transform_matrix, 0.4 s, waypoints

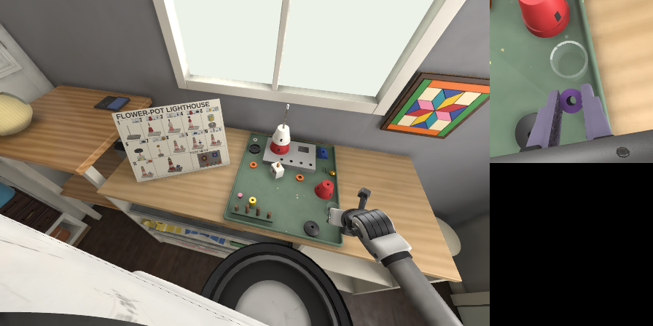R 591 -196 80, 49 3 -87, 9 -100 1, 21. Base. Camera 241 24 697, 60 20 -78, 32 -95 0
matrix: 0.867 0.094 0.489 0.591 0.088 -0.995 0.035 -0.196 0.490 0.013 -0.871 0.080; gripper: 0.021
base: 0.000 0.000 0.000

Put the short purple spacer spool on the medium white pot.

matrix: 0.865 0.086 0.495 0.677 0.081 -0.996 0.032 -0.117 0.496 0.012 -0.868 0.173; gripper: 0.000
